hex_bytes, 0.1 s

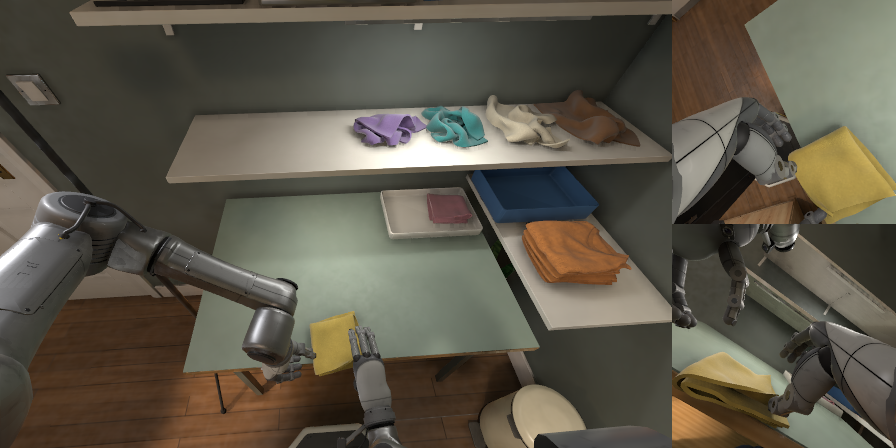R 51 759 237, -12 61 78, -9 -79 61, 66, tips 12 9 134, 25 92 136, 7 92 135, -11 93 131. L -79 744 205, 61 78 14, 76 -63 18, 33, tips 15 -26 134, 25 -75 136, 7 -75 135, -11 -75 131. Base. Camera 1622, 0 76 65, 100 0 0

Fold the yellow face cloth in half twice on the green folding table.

8027D880B85B7F77F66008008008008007F18008017EE8028007F1800800800800800800800ADF800800800800800800800800800800800800800800800
